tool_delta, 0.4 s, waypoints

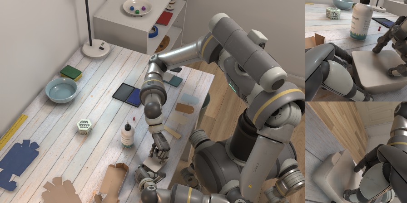R 77 1244 811, -33 85 -41, 77 -1 -64, 24, tips 10 13 104, 12 62 105, 5 36 62, -8 33 55, -18 33 50. L 51 1284 781, 43 64 63, 82 0 -57, 40, tips 12 -2 106, 13 -72 106, 5 -38 53, -9 -36 47, -19 -35 43. Camera 1297, 4 74 67, 100 -5 0

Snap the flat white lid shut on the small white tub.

R487500478501500500507t506498501i503512502m500500501r500500500l500500500 L500499499500500500501t499501500i500499500m500500500r500500500l500500500
